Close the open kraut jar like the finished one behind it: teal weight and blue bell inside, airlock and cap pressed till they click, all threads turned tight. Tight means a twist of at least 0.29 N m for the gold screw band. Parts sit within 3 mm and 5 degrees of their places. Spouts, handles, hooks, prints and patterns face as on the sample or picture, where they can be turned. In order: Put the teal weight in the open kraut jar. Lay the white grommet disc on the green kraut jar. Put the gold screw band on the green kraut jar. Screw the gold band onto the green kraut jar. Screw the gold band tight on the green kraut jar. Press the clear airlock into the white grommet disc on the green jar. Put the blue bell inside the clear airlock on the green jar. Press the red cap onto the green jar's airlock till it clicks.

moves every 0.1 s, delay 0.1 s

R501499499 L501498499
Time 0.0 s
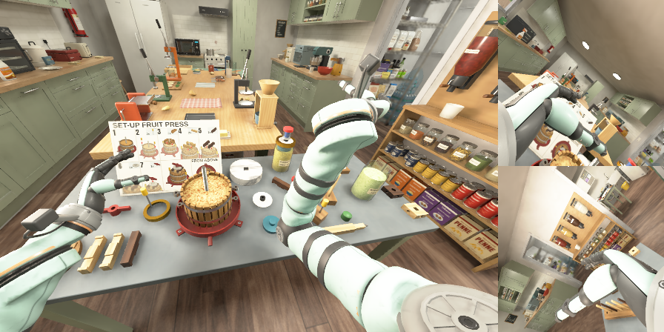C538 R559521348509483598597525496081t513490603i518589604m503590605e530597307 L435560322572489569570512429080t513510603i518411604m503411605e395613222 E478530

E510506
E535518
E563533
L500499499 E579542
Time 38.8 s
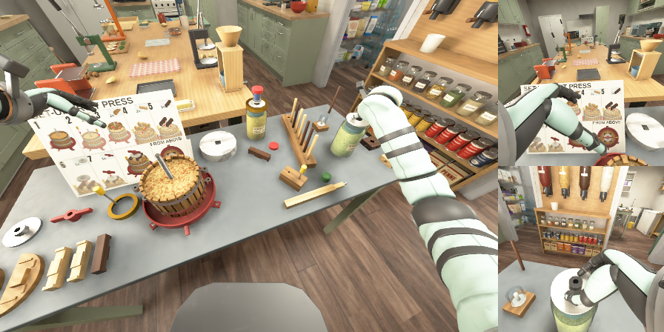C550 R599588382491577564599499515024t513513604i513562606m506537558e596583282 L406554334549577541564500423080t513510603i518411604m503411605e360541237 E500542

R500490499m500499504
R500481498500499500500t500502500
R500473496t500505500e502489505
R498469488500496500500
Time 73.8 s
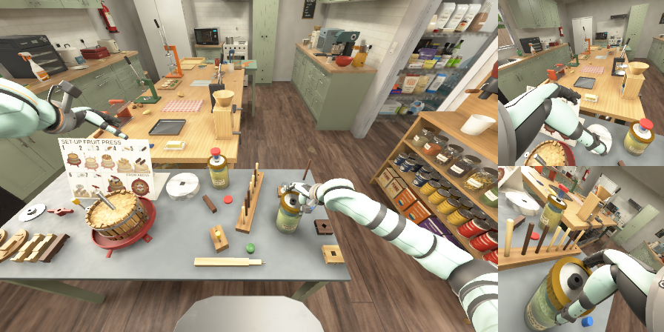C543 R537629340480598504483492598081t512487602i518589604m504586606e607595268 L406559350549577541564499423080t513510603i518411604m503411605e362539251 E500542

R501501498502546499500
R500500498501540499500
R500501499501530500500
R500500499501521499500
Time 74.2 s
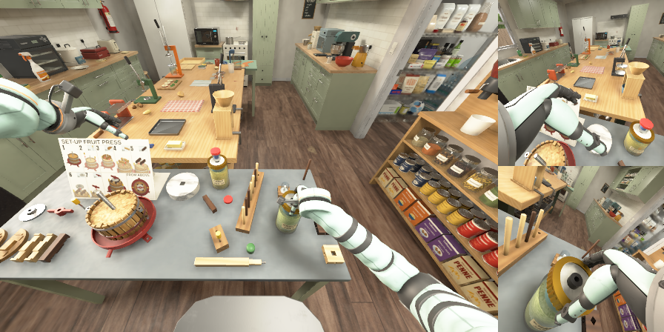C543 R537629339487598517548491587081t511487602i518589604m504586606e586614266 L406559350550577541564499423080t513510603i518411604m503411605e362539251 E500542

R501501499500512499500t502512503i500492502m499493500
hold
hold
R501500499501501499500
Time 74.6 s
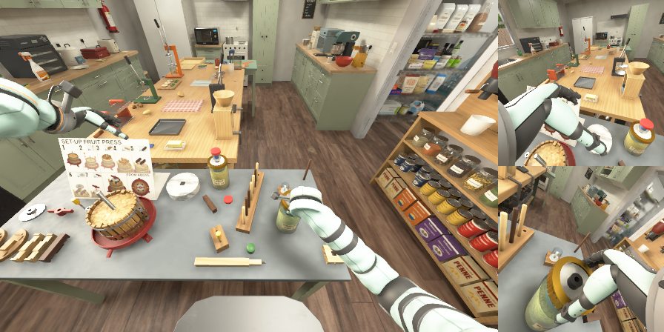C543 R537629339489598517557492582081t513487602i518590604m503587605e580617265 L406559350550577541564499423080t513510603i518411604m503411605e362539251 E500542

Rt499511502m500492500
R501501500
hold
Rt498509501i499489503m501490500
Rt498506501i499492503m501492501
R502500500t499502500i500497501m500497500
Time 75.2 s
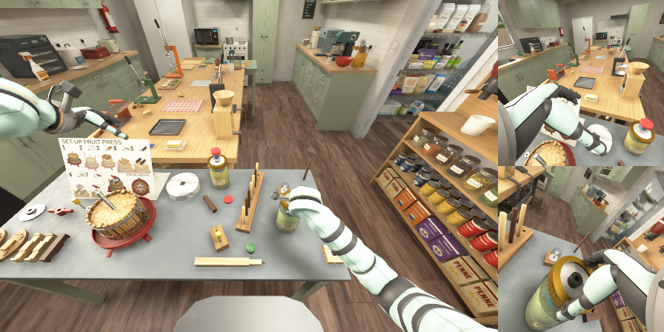C543 R537629339490598518557491582081t513490603i518591603m503588605e580617265 L406559350550577541564499423080t513510603i518411604m503411605e362539251 E500542

Rt500499500i501500500m499500500
R501499500t500499500i500501499m500501500
R501499499500500500500t500499500i500502498m500503499
R500499499498500499500t500499500i500503498m500503499
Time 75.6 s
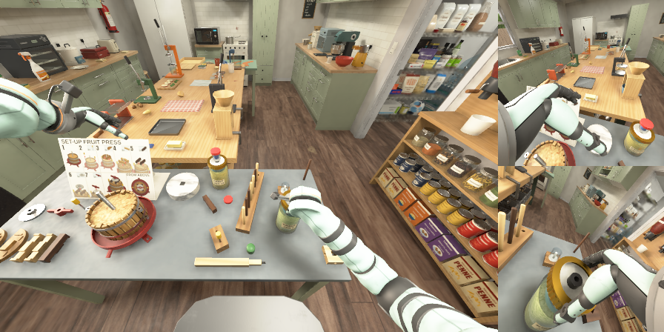C543 R537629339490598518557491582081t513486602i518592603m503589605e580617265 L406559350550577541564499423080t513510603i518411604m503411605e362539250 E500542

R499500499495500497500t500497499i500508495m500506497
R498500499491500495500t499491494i500514489m500510494
R497501500489501494500t499490492i500516485m500509494
R498500500491501495500t498494495i500509491
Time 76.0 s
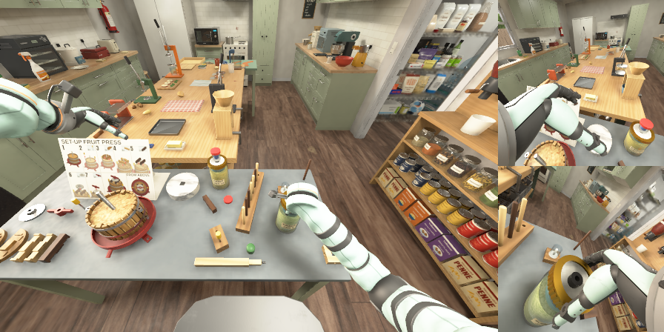C543 R537630339495600508557496582081t513480599i518601598m503597601e572618268 L406559350549577541564499423080t513510603i518411604m503411605e362539251 E500542

R499500499494500496500t500499499i500501499m500503499
R500499499497497498500t500502502i500496505e500497505
R501499499499493499500t501502501i500494505
R502498499500488500500i500495504
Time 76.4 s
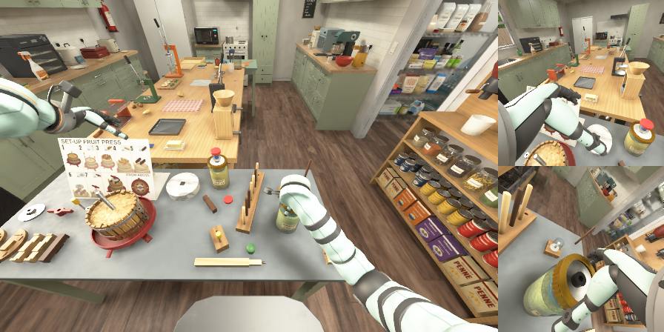C543 R536630339500600500555500584081t512477596i518604594m503601599e571617269 L407559350550577541564499423080t513510603i518411604m503411605e363539250 E500542

R502498499500481501500t500501500
R501499499500473501500
R501499499500466500500
R501498499500461500500
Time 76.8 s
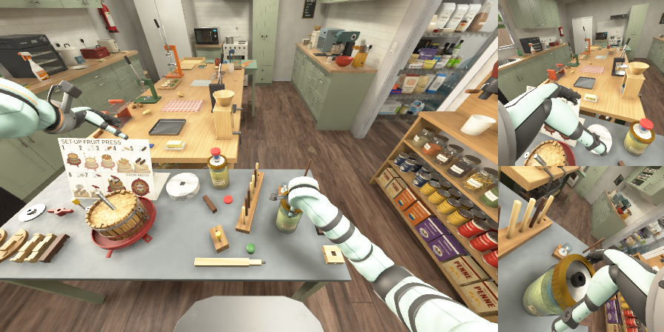C543 R536630339501600499524500597081t513478597i518600597m503601599e587610270 L406559350550577541564499423080t513510603i518411604m503411605e362539250 E500542

R501498498500457501500
R501498498500456501500
R501498499500456501500
R501498499500455502500
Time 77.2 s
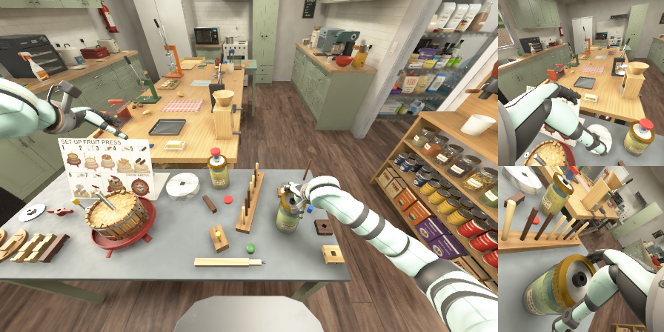C543 R536630338502600500469501595081t513478597i518600597m503601599e599602270 L406559350550577541564499423080t513510603i518411604m503411605e362539250 E500542

R501498499500455501500
R501498500500456501500e504484513
R500499500500456501500
R500498499500456501500
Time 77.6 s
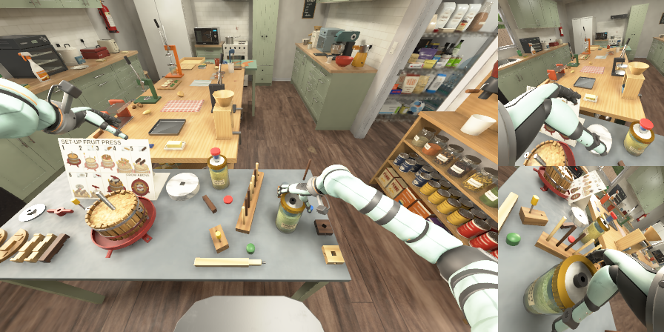C543 R536630338501600500412501547081t513478597i518600597m503601599e604591276 L406559350549577541564499423080t513510603i518411604m503411605e362539250 E500542

R501498499500456500500e485493523
R501498499500456500500
R500498499499456500500
R500498499500459500500
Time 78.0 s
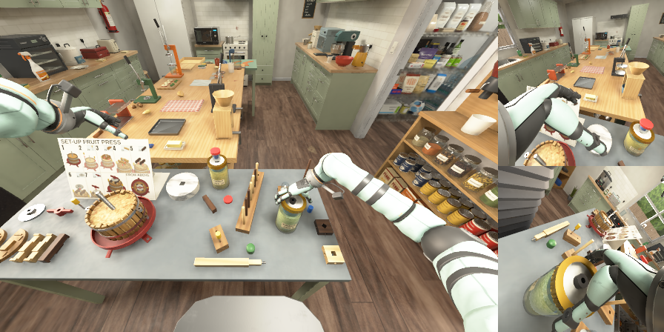C543 R536630338501600500400501491081t513478597i518600597m503601599e599589283 L406559350549577541564499423080t513510603i518411604m503411605e362539250 E500542

R500499499500464500500
R500498499500471500500
R501498499500477500500
R501499498500485500500
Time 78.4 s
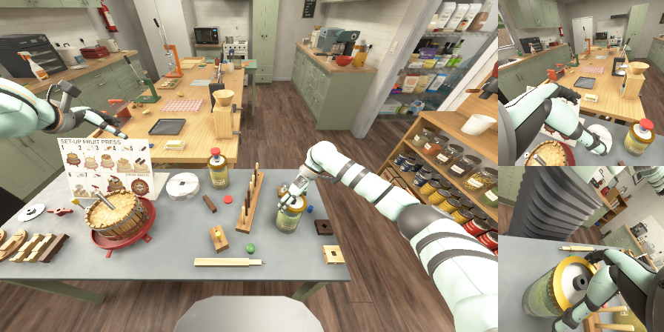C543 R536630338500600500423500436081t513478597i518600597m503601599e589584294 L406559349549577541564499423080t513510603i518411604m503411605e362538250 E500542

R501499499500492500500
R501499499500496499500
hold
hold
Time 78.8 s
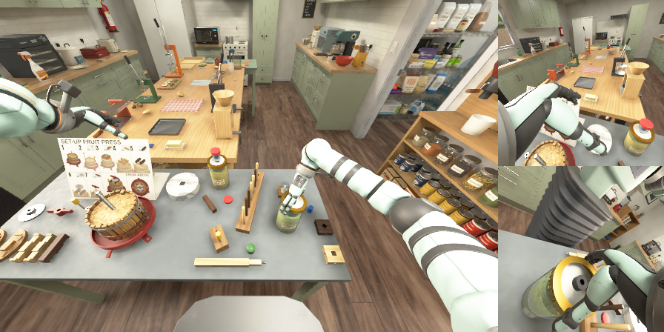C543 R536630338500600500431500427081t513478597i518600597m503601599e587583296 L406559349549577541564499423080t513510603i518411604m503411605e362538250 E500542

Rt500501501i500497502m500496502
Rt500504502i500495503m500494503
Rt500504502i500495503m500494503
Rt500504502i500495503m500495503
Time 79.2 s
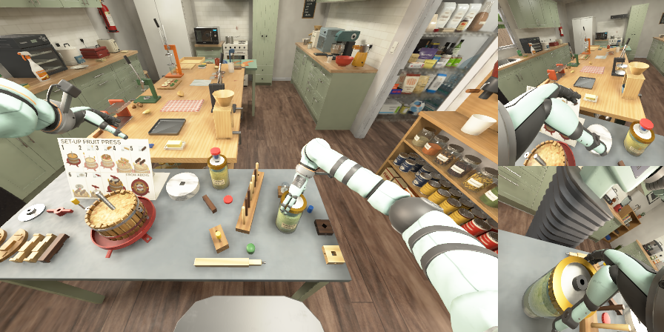C543 R537630338501600500431500428081t513480598i518597600m503597601e587583296 L406559349550577541564499423080t513510603i518411604m503411605e362538250 E500542

Ri500496503m500496503
Ri500496503m500496503
Rt500502501i500494503m500495502
Rt500502502i500497501m500494501
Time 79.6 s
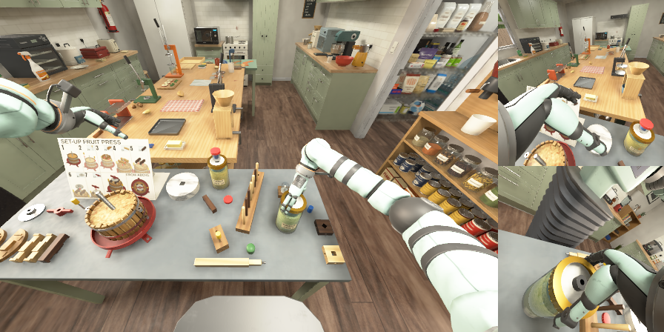C543 R536630338501600500431500428081t512483599i518594602m503592604e587583296 L406559350549577541564499423080t513510603i518411604m503411605e362538250 E500542

Rt500498499m500494501
hold
Rm500494500
Rt500507503i500497501m500498500
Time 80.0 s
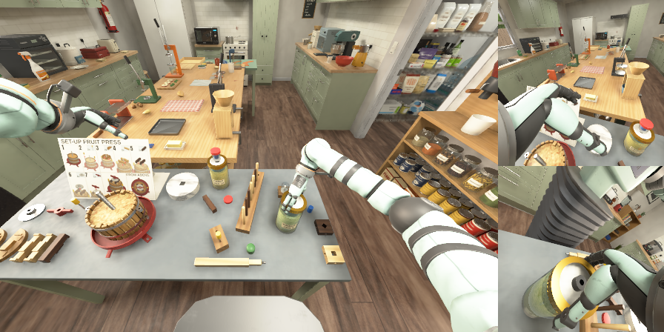C543 R537630338501600500431500428081t513481599i518591603m503586605e587583296 L406559350550577541564499423080t513510603i518411604m503411605e362539250 E500542

Rt500513505i499493502m500497500
R501498499t500519506i499490503m500495501
R501498499500501501500i499490503m500494501
R501500499500508501500t501516504i500490503m500492501
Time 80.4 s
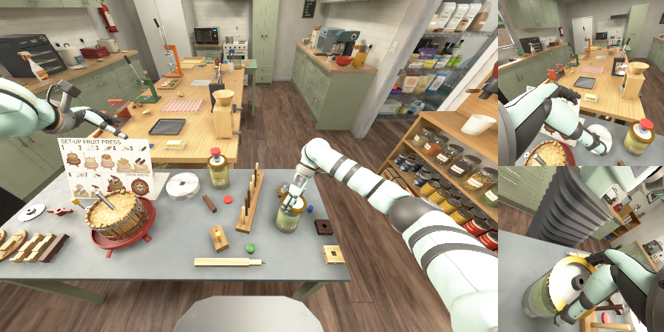C543 R537630338501600500431500428081t512486601i518589604m503586605e587583296 L406559350550577541564499423080t513510603i518411604m503411605e362538250 E500542

R501502498500516500500
R501502498500525500500
R501502498500534500500
R502502498500540500500
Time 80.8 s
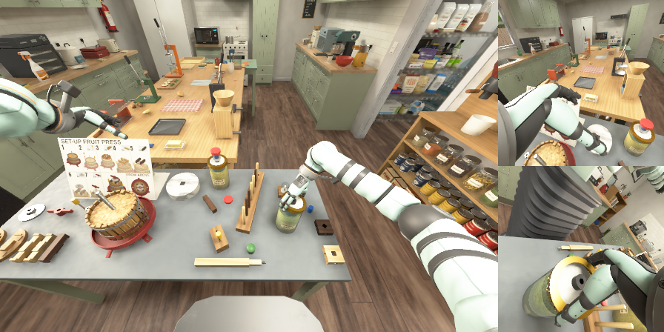C543 R536630338501600500410501457081t510486601i518589604m503586605e594586290 L406559350550577541564499423080t513510603i518411604m503411605e363538250 E500542

R502502498500544501500e522514471
R502502499500545501500
R502502499500545501500
R502502499500546501500t503513503i499489503m500491500e515509476
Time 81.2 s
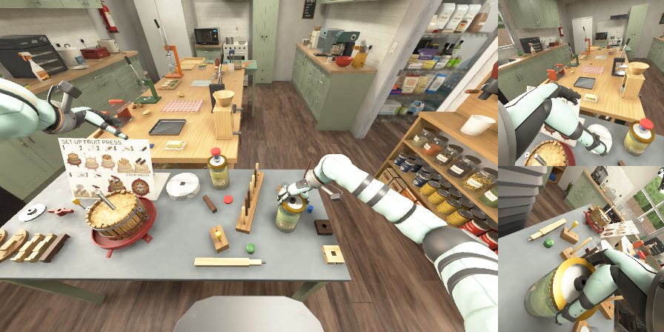C543 R536631339501600500402501522081t511487602i518589604m504587605e603590279 L406559350550577541564499423080t513510603i518411604m503411605e362539251 E500542

R502503499500546501500
R502503499501545500500e503513483
R502502498501545500500
R501502498500546501500t504512503m500489501
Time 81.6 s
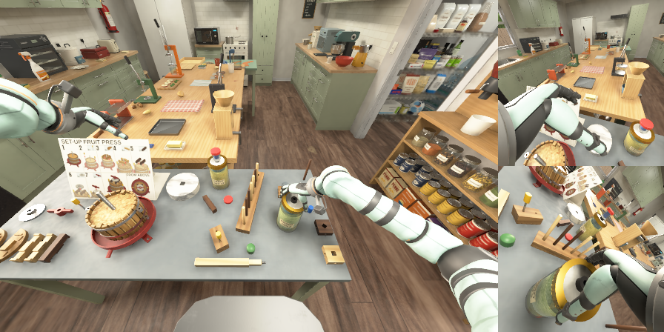C543 R536631339501600499431501573081t511488602i518589604m504587605e606593273 L406559350550577541564499423080t513510603i518411604m503411605e362539250 E500542

R501502499501546501500e480526495
R502502499501546500500
R502501498500546500500t500512503i499488502m500483500
R501500498500542500500t499513503m499483499
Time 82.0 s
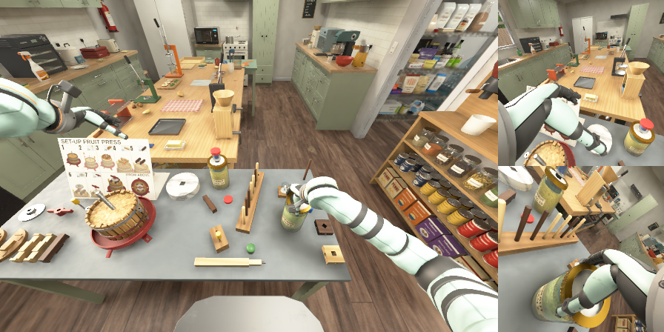C543 R536631339500600499501501600072t515497605i517579607m504583605e594605271 L406559350550577541564499423080t513510603i518411604m503411605e362539250 E500542

R501500498501538499500i500492500
R501500497501530499500t499512501i500495499m499493499
R501500497500521500500t499510500m500496500
R501499498500512500500t500508499i500498499m500496500
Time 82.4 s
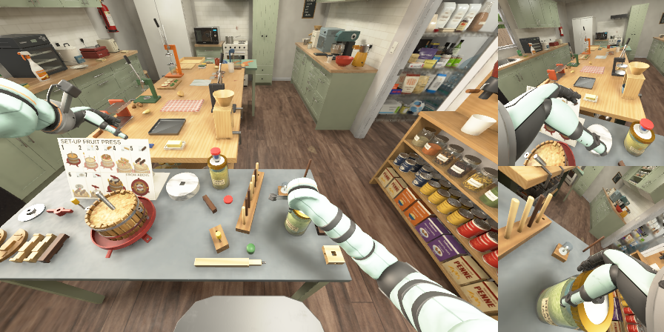C543 R536631339500600500542500591052t513508607i517570607m504574605e582612271 L406559350550577541564499423080t513510603i518411604m503411605e363538250 E500542

Rt500506499i500498500m500494500
Rt500504499i500497500m499493500
R502499498t500505498i500495499m499491499
Rt500514496i500485497m499482498
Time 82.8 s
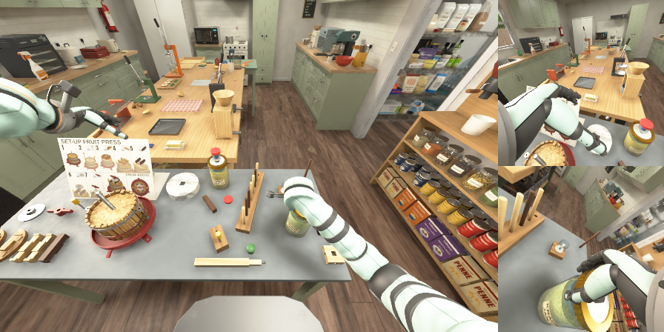C543 R536631339500600500548500588042t513516606i517568606m505572605e577614271 L406559350550577541564499423080t513510603i518411604m503411605e362539250 E500542

R501498499t500514496i500485497m499481498
hold
R501499498t500508498i500493499m500488499
Rt500506498i500495499m500491498
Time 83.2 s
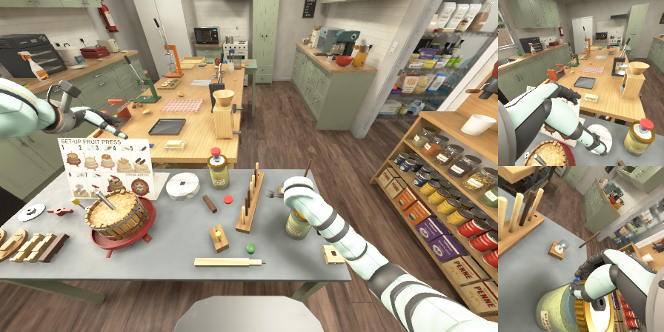C543 R536631339500600500548500588012t514530602i517552603m504556604e577614271 L406559350550577541564499423080t513510603i518411604m503411605e362538250 E500542

Rt500505499i500495500m500491499
Rt500504499i500496500m500492499
Rt500504499i500496499m500493499
Rt500504499i500496499m500493498
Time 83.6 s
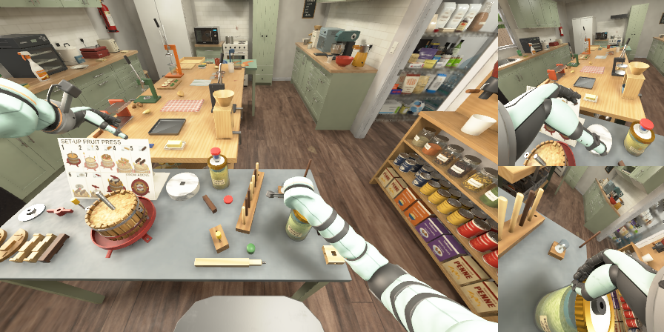C543 R536631339500600500548500588001t514535601i517547603m504549605e577614271 L406559350550577541564499423080t513510603i518411604m503411605e362539250 E500542

Rt500504499i500496499m500493498
hold
Rt500504499i500496499m500495499
Rt500505499i500496499m500495499
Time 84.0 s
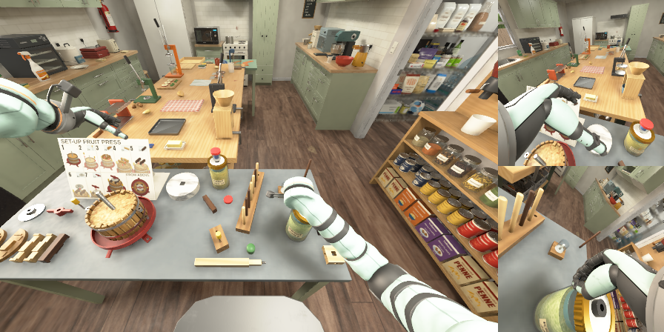C543 R536631339500600500548500588000t514536601i517545603m504545604e577614271 L406559350550577541564499423080t513510603i518411604m503411605e362539250 E500542

Ri500495499
Rm500496499
Rt500506498i500494498m500495498
Ri499494498
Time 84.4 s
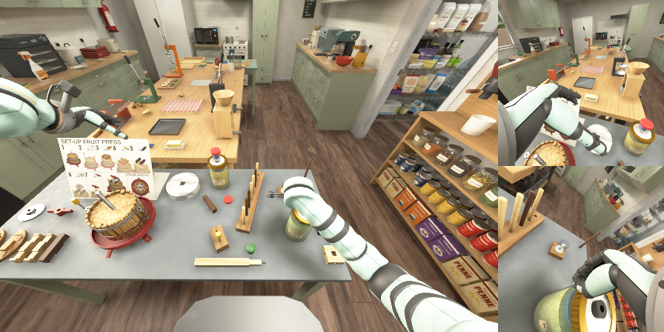C543 R536631339500600500548500588000t514537601i518545604m504543604e577614271 L406559350550577541564499423080t513510603i518411604m503411605e363539250 E500542

Ri499494498
Rt501506498i499493498
Rt501507498m500496499
Ri500493497
R500498500t500500501i500498499m499498500
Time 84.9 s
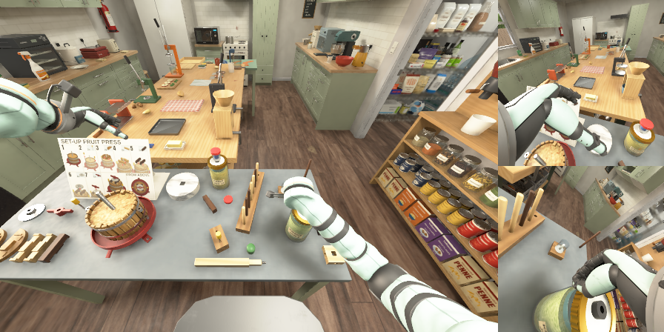C543 R536631339500600500548500588000t513537602i517544604m504542604e577614271 L407559350550577541564499423080t513510603i518411604m503411605e363539250 E500542

R498497502t500496501i501500500m499499500
R497495503
R497492503t500498500i500499500
R498487502t501505499i499496499m500497499
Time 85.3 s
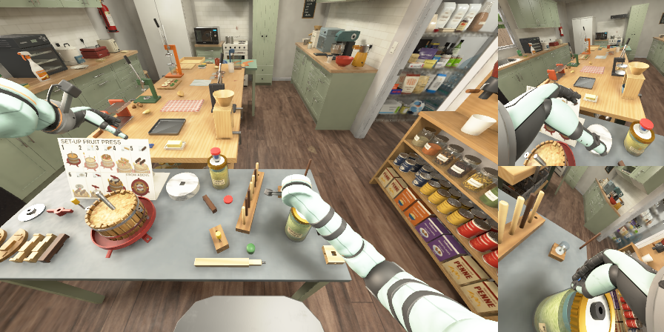C543 R535630340500600500548500588000t513533603i518544604m503541605e575614273 L406559350550577541564499423080t513510603i518411604m503411605e362539250 E500542

R499481501t501511496i499492497m500495498
R500477500t501512496
R500476499t500499502i501498501m500502501e487500505
R500479499t500499502
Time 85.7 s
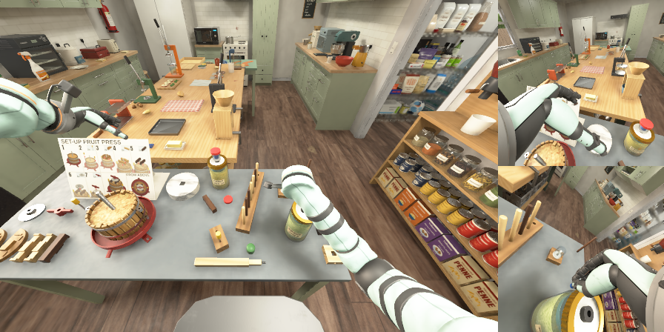C543 R534622341499600500548500588000t513536603i517543604m503539604e571614274 L406559350550577541564499423080t513510603i518411604m503411605e362539250 E500542

R501483499t500500501i500499500
R501489499i499497499m501500500
R501495499t501508497i499494498m500497499
Rt500504499i500496499m500499500
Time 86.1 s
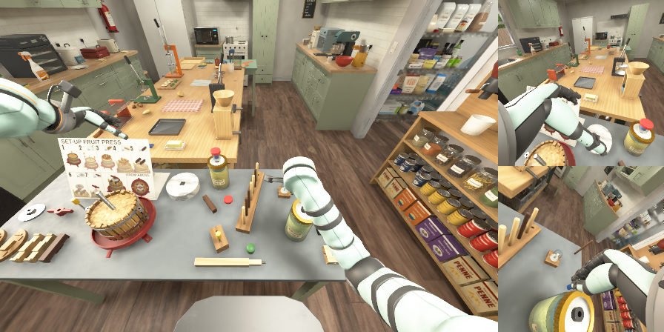C543 R534616341500600500548500588000t513534604i518543606m504542605e565615276 L406559350550577541564499423080t513510603i518411604m503411605e362539250 E500542

hold
hold
R501499498500498500500t501498500i500502500m500505501
R501499498501495500500t499477502i501526503m499528503
R502499497501492500500t500453497i503549497m498548499
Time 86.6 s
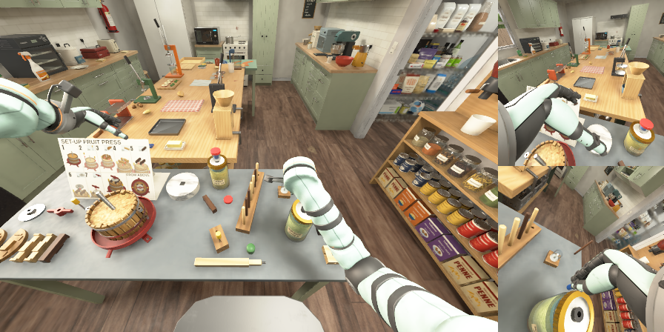C543 R534616341500600500546500589000t512533605i518543606m503543606e568614276 L406559350550577541564499423080t513510603i518411604m503411605e362539250 E500542

R503499497501489499500t499448491i500555491m500551492
R504499496501486499500t500461489i499539489m501534491
R504499495501484499500i498521489m502520491
R504499495501482499500t501492496e532487499
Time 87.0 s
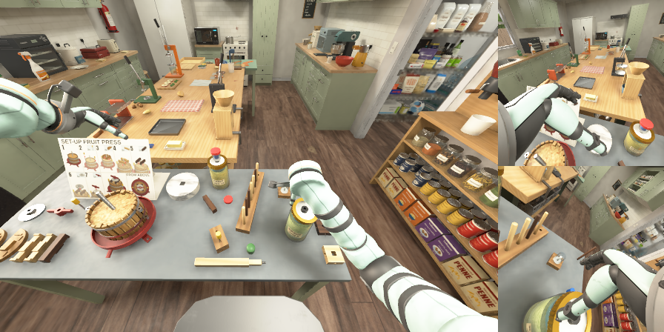C543 R535617340501600502529498596081t512482598i518595602m503596601e578611275 L406559350550577541564499423080t513510603i518411604m503411605e362539250 E500542

R504500496501482499500e531487498
R504499496501482500500i500503498
R504499495501482500500
R504499495501482499500
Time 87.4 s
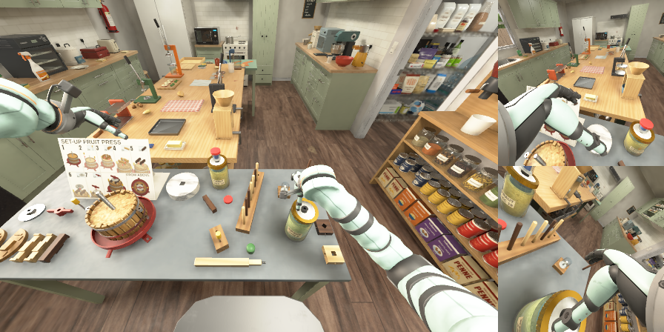C543 R536617338502600504501496600081t513477596i518602596m504602597e590606273 L406559350550577541564499423080t513510603i518411604m503411605e362539250 E500542

R504500495501482499500
R504500495501482499500
R504500496501482499500
R504499496501482499500
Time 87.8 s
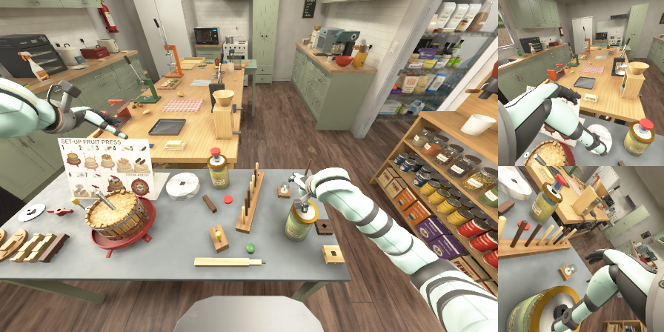C543 R537617337503600506477495597081t513477596i518602596m504602597e597603271 L406559350550577541564499423080t513510603i518411604m503411605e362539250 E500542

R504499495501483499500
R504500495502483499500
R504500495502482499500
R504500495501482499500
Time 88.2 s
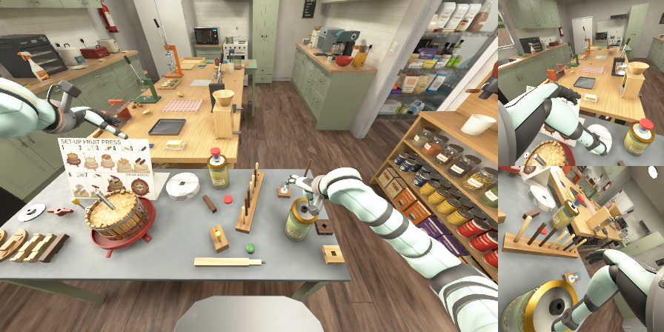C543 R539618335503600509449493586081t513477596i518602596m504602597e604599267 L406559350550577541564499423080t513510603i518411604m503411605e362539250 E500542

R504500496501482499500
R504499496501482499500
R504499495501482499500
R503500495501482499500
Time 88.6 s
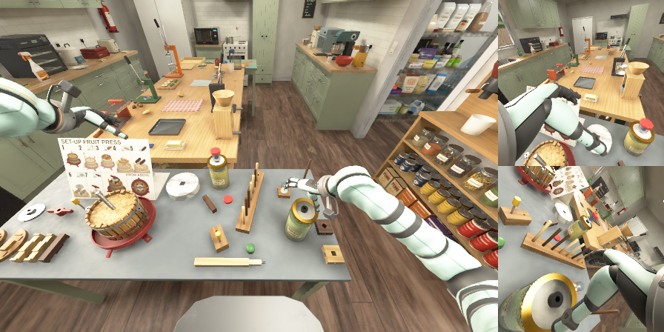C543 R540618334502599512427493568081t513477596i518602596m504602597e608595265 L406559350549577541564499423080t513510603i518411604m503411605e362539250 E500542

R503500495501482499500
R504499496501482499500
R504499496501482499500
R504500495501482498500
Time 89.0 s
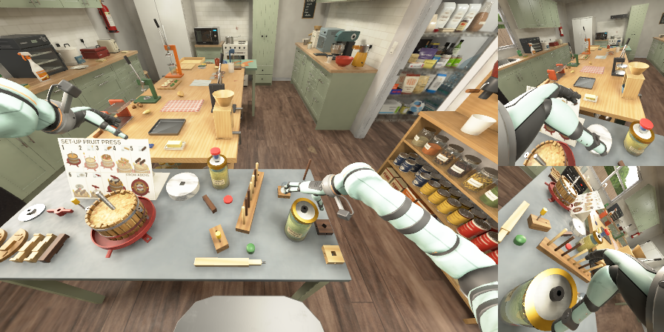C543 R541618332500599513413494549081t513477596i518602596m504602597e610593265 L406559350549577541564499423080t513510603i518411604m503411605e362539250 E500542

R504500495502482498500e500498502
R503499495501482499500e499499503
R503500495501482499500
R504500496501482499500
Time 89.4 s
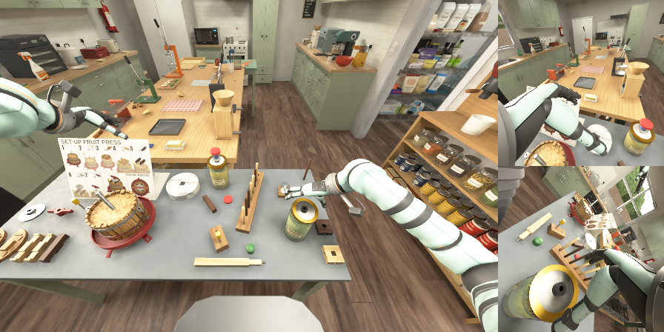C543 R543619331498599515402495519081t513477596i518602596m504602597e611591266 L406559350549577541564499423080t513510603i518411604m503411605e362539250 E500542

R504499496501482499500
R503500496501482498500
R503500496501482498500
R503499495501483499500
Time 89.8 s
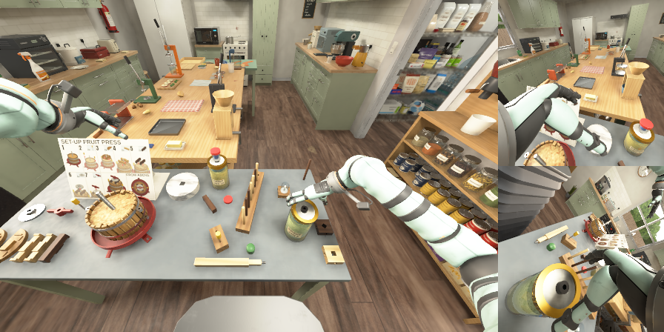C543 R544619329496599516400497491081t513477596i518602596m504602597e610589270 L406559350549577541564499423080t513510603i518411604m503411605e362539250 E500542

R504499495502484499500
R503500496501486499500
R503500497500488499500
R502499497501491499500
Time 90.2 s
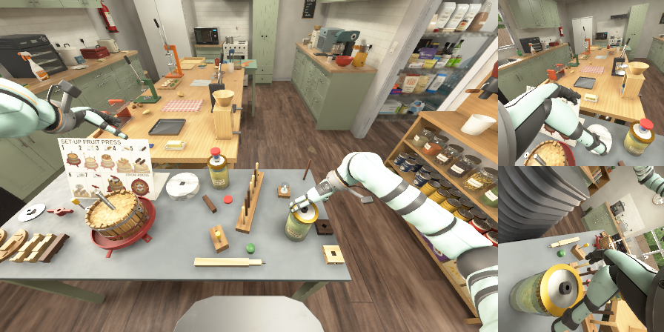C543 R545620328493598517405499468081t513477596i518602596m504602597e610588272 L406559350549577541564499423080t513510603i518411604m503411605e362539250 E500542

R501499498501495499500
hold
R501498499500499500500
hold
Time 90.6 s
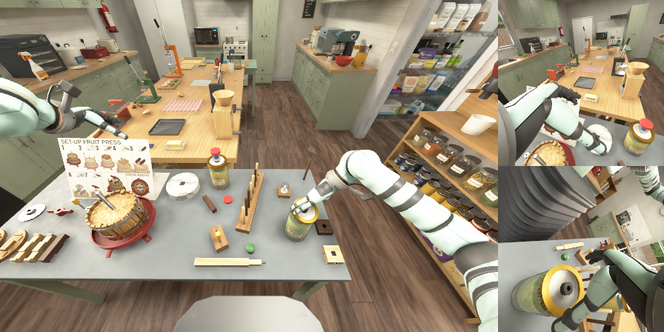C543 R546620327493598517408500462081t513477596i518602596m504602597e610587273 L406559350549577541564499423080t513510603i518411604m503411605e362539250 E500542

hold
R500504500
R500509500
R500512501
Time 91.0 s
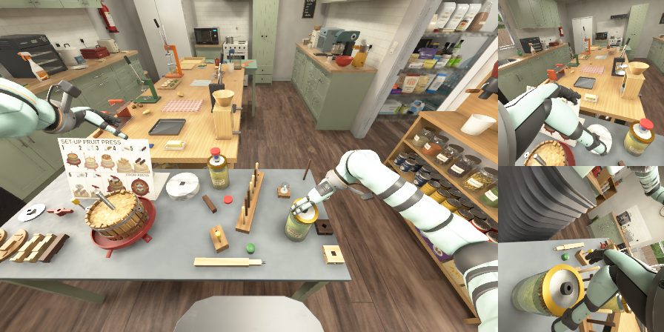C543 R546621328493598517408500461081t513477596i518602596m504602597e609588273 L406559350549577541564499423080t513510603i518411604m503411605e362539250 E500542

R500514502
R500513501
R499510500
R499508501
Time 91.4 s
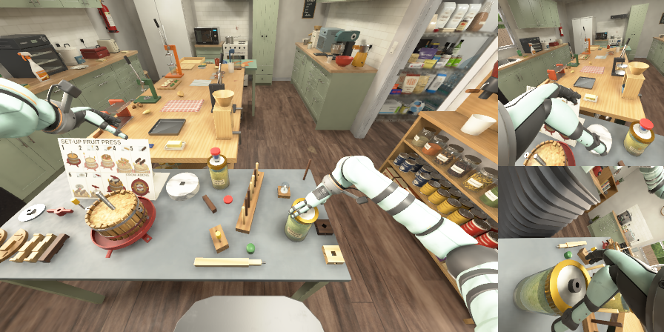C543 R545627328493598517408500461081t513477596i518602596m504602597e607591272 L406559350549577541564499423080t513510603i518411604m503411605e362539250 E500542

R500507501
R500504500
hold
hold
